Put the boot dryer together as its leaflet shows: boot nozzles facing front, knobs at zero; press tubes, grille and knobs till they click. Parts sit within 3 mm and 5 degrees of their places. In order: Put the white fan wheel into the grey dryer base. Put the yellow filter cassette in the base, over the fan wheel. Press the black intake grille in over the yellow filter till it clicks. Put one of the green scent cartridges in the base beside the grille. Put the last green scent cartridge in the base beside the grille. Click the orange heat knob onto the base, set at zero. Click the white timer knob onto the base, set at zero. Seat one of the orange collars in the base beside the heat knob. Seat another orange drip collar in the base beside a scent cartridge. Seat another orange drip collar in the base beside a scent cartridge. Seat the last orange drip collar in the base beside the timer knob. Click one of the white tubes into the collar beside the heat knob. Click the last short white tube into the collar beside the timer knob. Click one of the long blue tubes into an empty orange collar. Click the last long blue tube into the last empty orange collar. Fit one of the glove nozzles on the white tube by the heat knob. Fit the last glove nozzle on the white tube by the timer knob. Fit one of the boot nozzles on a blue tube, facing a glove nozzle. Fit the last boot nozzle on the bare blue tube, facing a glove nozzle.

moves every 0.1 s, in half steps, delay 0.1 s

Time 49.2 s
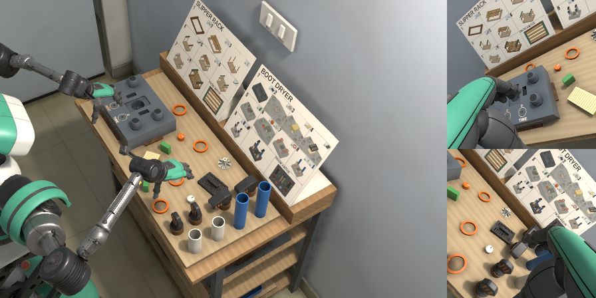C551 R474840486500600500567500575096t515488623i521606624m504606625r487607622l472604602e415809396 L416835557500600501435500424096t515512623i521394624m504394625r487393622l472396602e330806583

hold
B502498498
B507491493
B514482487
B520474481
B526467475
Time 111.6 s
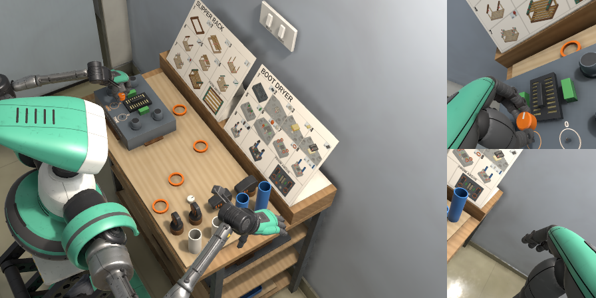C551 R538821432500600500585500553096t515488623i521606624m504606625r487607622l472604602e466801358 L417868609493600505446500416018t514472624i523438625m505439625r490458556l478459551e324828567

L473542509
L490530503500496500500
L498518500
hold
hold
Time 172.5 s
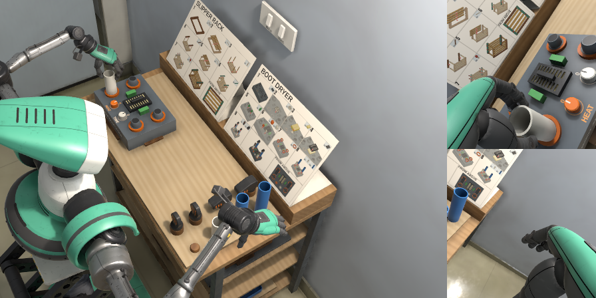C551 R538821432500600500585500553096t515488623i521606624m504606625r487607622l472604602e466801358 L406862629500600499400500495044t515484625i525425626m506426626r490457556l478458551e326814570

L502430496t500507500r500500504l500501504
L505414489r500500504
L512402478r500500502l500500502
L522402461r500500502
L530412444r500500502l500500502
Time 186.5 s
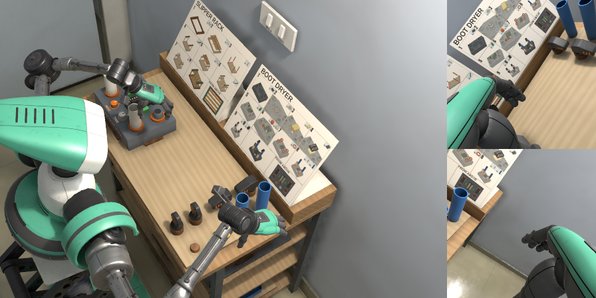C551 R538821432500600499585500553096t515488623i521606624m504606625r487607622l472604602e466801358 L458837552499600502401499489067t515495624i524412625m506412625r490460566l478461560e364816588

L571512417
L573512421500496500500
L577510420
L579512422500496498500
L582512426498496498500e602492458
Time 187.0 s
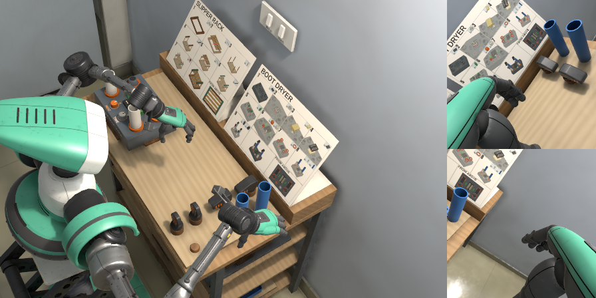C551 R538821432500600499585500553096t515488623i521606624m504606625r487607622l472604602e466801358 L478840530499600502401499486067t515495624i524412625m506412625r490460566l478461560e397816585

L582512430498496498500
L585512434500496498500
L587514435500496498500
L589512437500496498500
L591512439500496498500e572492427
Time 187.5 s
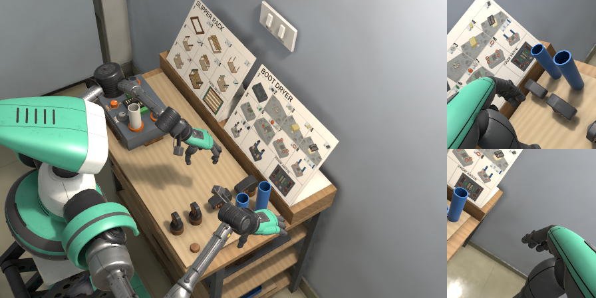C551 R538821432500600499585500553096t515488623i521606624m504606625r487607622l472604602e466801358 L500843512499600501402499482067t515495624i524412625m506412625r490460566l478461560e422814571

L592512441e563492424
L590514441500496496500e559496418
L588516443e552498415
L575526451500498498500e537490425
L558532463498498498500e525490441
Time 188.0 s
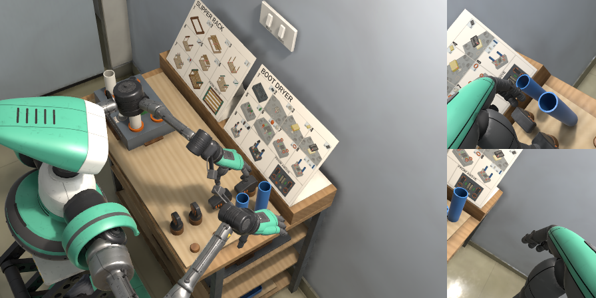C551 R538821432500600499585500553096t515488623i521606624m504606625r487607622l472604602e466801358 L524847495499600502402500479067t515495624i524412625m506412625r490460566l478461560e440813549

L534532482
L514530496
L504518503
hold
L500500500
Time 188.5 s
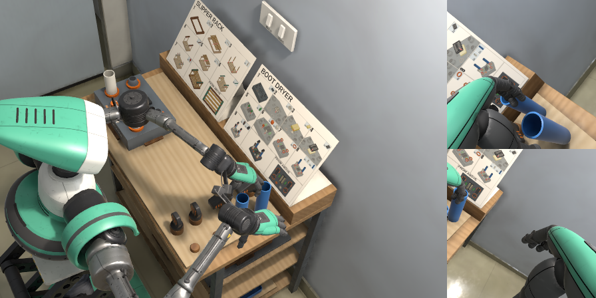C551 R538821432500600499585500553096t515488623i521606624m504606625r487607622l472604602e466801358 L532855490500600501403500478067t515495624i524412625m506412625r490460566l478461560e443813540

hold
Lt500497500i500502500m500503500
L498510502t500495500i500505500m500505500
L498522502
L498528500t500496500i500505500m500505500
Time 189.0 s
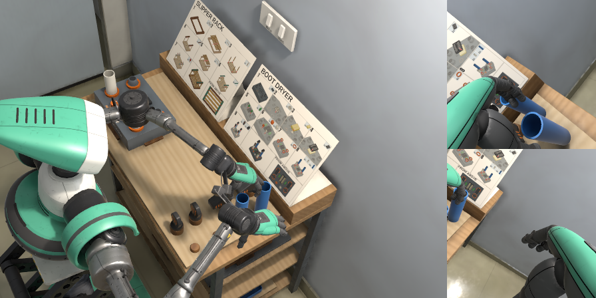C551 R538821432500600500585500553096t515488623i521606624m504606625r487607622l472604602e466801358 L532856490500600501402500478063t515492624i524414625m506415625r490460566l478461560e443814540

L498526500t500496500i500505500m500505500
L500524500t500496500i500505500m500505500
L500522502t499496500i500505500m500505500
L500518502t499496500i500505500m500505500
L500514500t500496500i500505500m500505500
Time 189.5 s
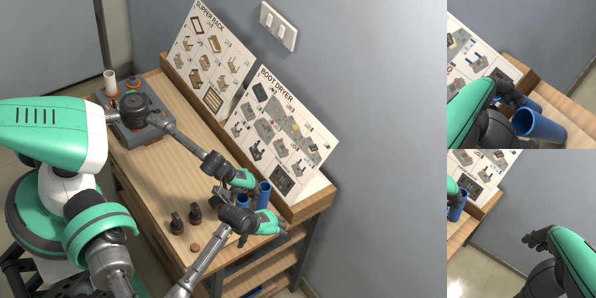C551 R538821432500600500585500553096t515488623i521606624m504606625r487607622l472604602e466801358 L532862490500600501402500478049t515486624i524422625m506422625r490460566l478461560e443817541

L500508500t500496500i500505500m500505500
L498506500t500496500i500505500m500505500
Lt500496500i500505500m500505500
Lt500501500i500506500m501500500
Lt500493499i500503499m500503499
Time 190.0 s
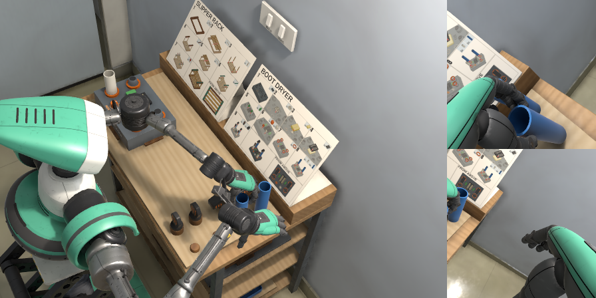C551 R538821432500600500585500553096t515488623i521606624m504606625r487607622l472604602e466801358 L532865490500600501402500478039t515482625i524429626m506429626r490460566l478461560e443818541

L500500500t501479496i499508498m500509497r500500498l500499498
L500494500t503468491i498512496m499514495r500500497l501500497
L500486500t502475494i498511497m500512496l501499497
L500474500t503475494i498513497m500514496r500500497l501499497
L500466498r500500497
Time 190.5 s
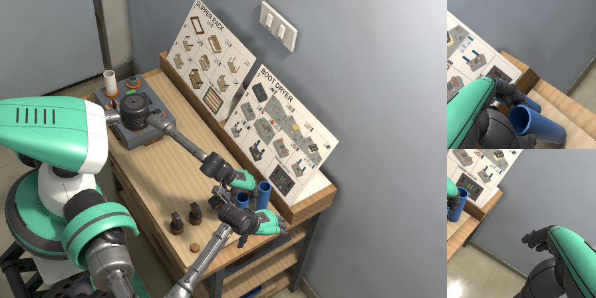C551 R539821432500600500585500553096t515488623i521606624m504606625r487607622l472604602e466801358 L532864490500600501402500478035t515480624i524430625m506429625r490460563l479461557e443818541

L500458498t503474493i498514497m499514495l500500498e500474498
L498452500t502473493r500500497l500500498
L495442507t502472492l500500498
L490436515t502471492i498514496m500514495r500499497l500499498e491452511
L474434537i499515496l500499498e478448537
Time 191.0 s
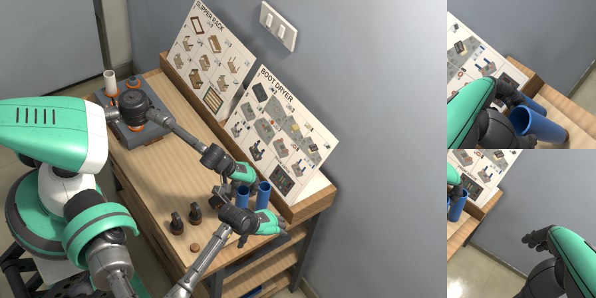C551 R539821432500600500585500553096t515488623i521606624m504606625r487607622l472604602e466801358 L531852490500600501402500478035t515480624i524430626m505430625r490460559l479460554e443812541

L457440560t502469490i498516495m500515494e467464560
L445454577t503466489i498517495m500517494r499499499e455484578
L440466588t503465489r499499499l500499499
L434478592m500517493
L434486592r500499499
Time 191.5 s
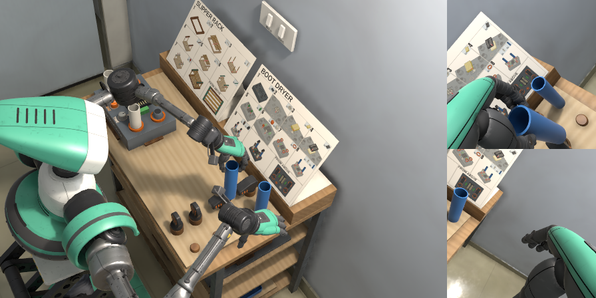C551 R538821432500600500585500553096t515488623i521606624m504606625r487607622l472604602e466801358 L521839506501600501403501478035t514480624i524430625m505430625r490459557l478459552e433804557

L434492592
L434494592
L435494594
L435494594
L435496594e411508547
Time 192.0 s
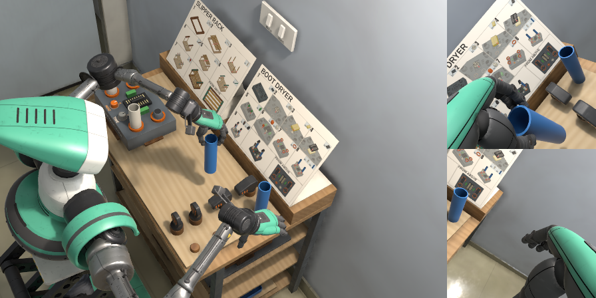C551 R538821432500600500585500553096t515488623i521606624m504606625r487607622l472604602e466801358 L503836530501600501403501478035t514480624i524431625m505430625r490458556l478458551e413807576

L434496592
L434494592
L434494592
L434494592
L434494592
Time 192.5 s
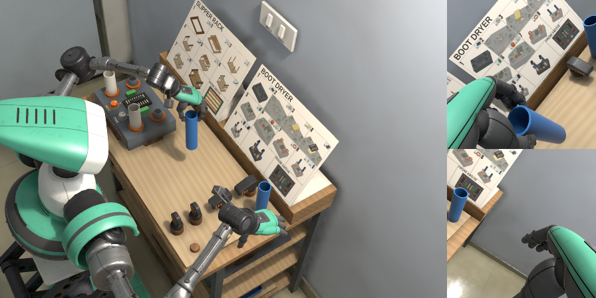C551 R538821432500600500585500553096t515488623i521606624m504606625r487607622l472604602e466801358 L486835555500600500402500478035t514480624i524431625m505430625r490458556l478458551e389811587

L434494592e414502504
L436494592
L436494592
L434496592
L435494594
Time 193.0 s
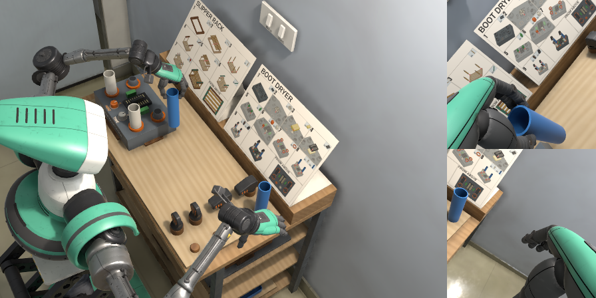C551 R538821432500600500585500553096t515488623i521606624m504606625r487607622l472604602e466801358 L469834579500600500402500478035t514480624i524431625m505430625r490458556l478458551e366813588

L434492592
L436494592
L436494592
L434494592
L434494592
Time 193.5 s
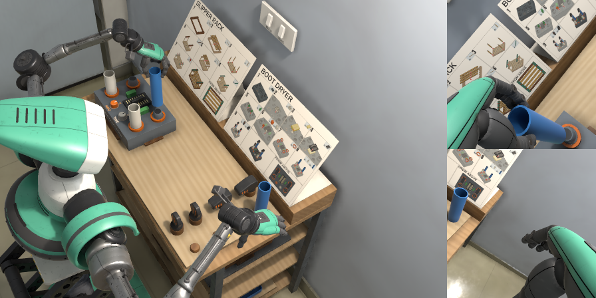C551 R538821432500600500585500553096t515488623i521606624m504606625r487607622l472604602e466801358 L452832604500600500402500478035t514480624i524431625m505430625r490458556l478458551e352815585

L434494592
L436494590t505465489i497517495r500499499
L436494590
L438500588
L447510577
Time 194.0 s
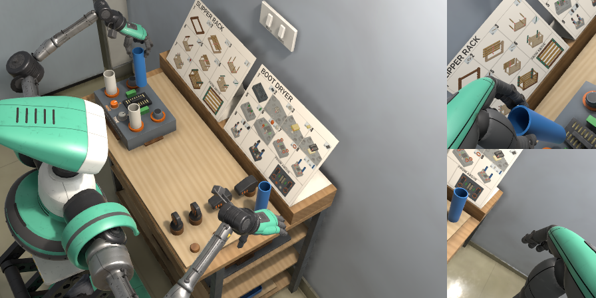C551 R538821432500600500585500553096t515488623i521606624m504606625r487607622l472604602e466801358 L435831629500600499402500478035t515480625i523430625m505430625r490457556l478458551e347815583

L457520562
L474526537
L488526518
L497518504t503465488m501516494
hold
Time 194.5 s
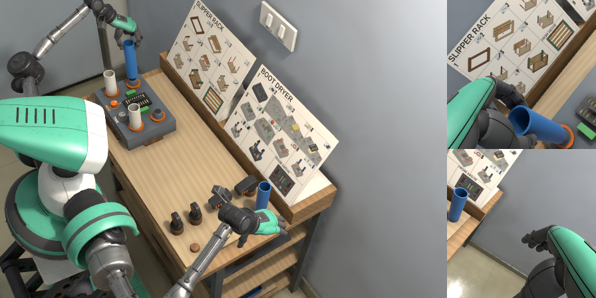C551 R538821432500600500585500553096t515488623i521606624m504606625r487607622l472604602e466801358 L425836642500600499402500478035t516480625i523430625m505431625r490457556l478458551e347815583

hold
hold
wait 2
L502500500
L502504500
L502508500t502465489
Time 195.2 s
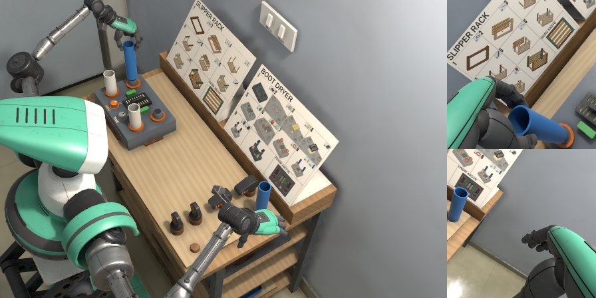C551 R538821432500600500585500553096t515488623i521606624m504606625r487607622l472604602e466801358 L425837642500600500402500478035t515480624i523430625m507430625r490457556l478458551e347816583

L500512498
L500516498
L500520500
L500524500
L498524500
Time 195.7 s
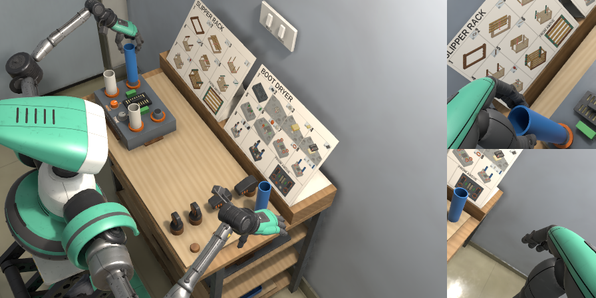C551 R538821432500600500585500553096t515488623i521606624m504606625r487607622l472604602e466801358 L426841642500600500402500478035t515480624i523430625m507430625r490457556l478458551e346816583

L498520500
L500518500
L500516500
L500516500
L500520500
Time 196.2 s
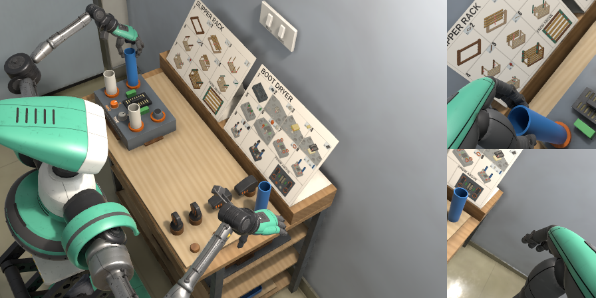C551 R538821432500600500585500553096t515488623i521606624m504606625r487607622l472604602e466801358 L426846642500600500402500478035t514480624i523430625m507430625r490457556l478458551e345816582

L500526500500500502500
hold
hold
L500512502
L500500502
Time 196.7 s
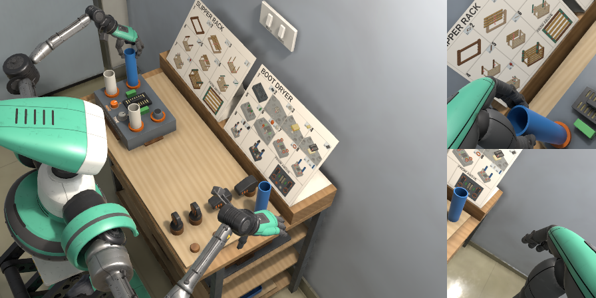C551 R538821431500600500585500553096t515488623i521606624m504606625r487607622l472604602e466801358 L426847642500600501402500478035t514480624i523431625m507430625r490457556l478458551e344816582

L500496502
L500492502
L500492500
L500492500
hold
hold
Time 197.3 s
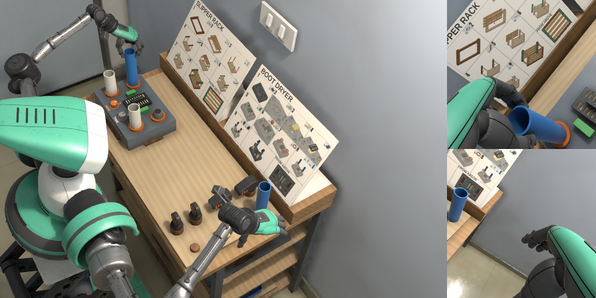C551 R538821432500600499585500553096t515488623i521606624m504606625r487607622l472604602e466801358 L426846642499600500402499478035t514480624i523430625m507430625r490457556l478458551e345817582

L500496500t501482496i499509498m499509497
L500500500t499500500i500501500m500501500
Lt500501500i500499500m500499500
Lt500501500i500498500m501498500
Lt500501500i500498500m500498500
L500496500t500502500i500497500m500497500
L500482500t500506500i500492500m500492500r500501504l501502502
L500468500t501510500i500487500m500488500r500501503l500501503
L500448498t501510500i500487500m500487500r500502507l501502506
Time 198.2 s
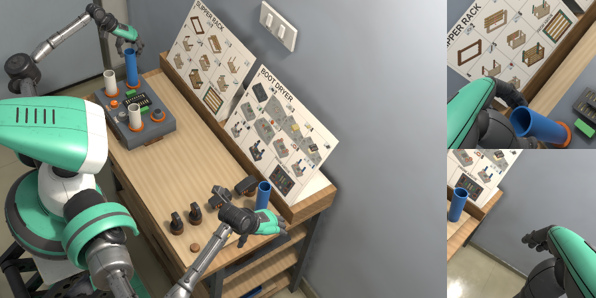C551 R538821432500600500585500553096t515488623i521606624m504606625r487607622l472604602e466801358 L426844642499600500402499478045t514485625i523425626m507425626r490457556l478458551e345816582

L503430494r500501504l500501504
L512414482498500500500
L524410467r500500502l500500502
L540422443498500500500
L552440425498500500500r500500502
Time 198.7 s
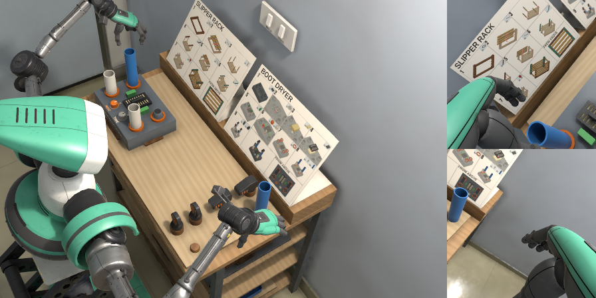C551 R538821432500600499585500553096t515488623i521606624m504606625r487607622l472604602e466801358 L428826639500600499402500478068t515495625i523412626m507412626r490459562l478460557e351815585

L558462415496500498500t500499500r500500502l500500501
L562480408l500500501e511492505
L563496406e510494503
L565502406496500498500r500501501e515496504
L566512408l501501501
